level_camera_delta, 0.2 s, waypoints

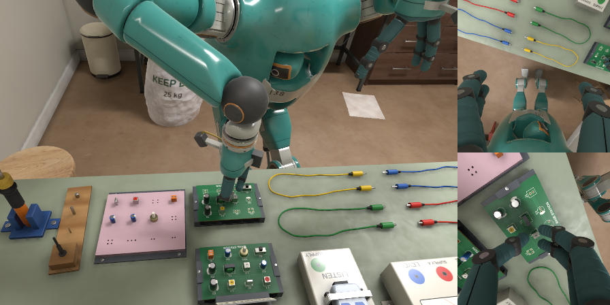R 39 485 417, -1 99 11, 35 -10 93, 12, tips 0 -15 146, 12 15 147, -12 13 146. L 327 250 536, 0 100 0, -93 0 -37, 126, tips 0 75 145, 12 -74 147, -12 -74 147. Camera 547, 4 68 74, 100 -7 0

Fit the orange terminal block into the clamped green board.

R423501500501500500499t500500500i500499499m500500500 L500500500
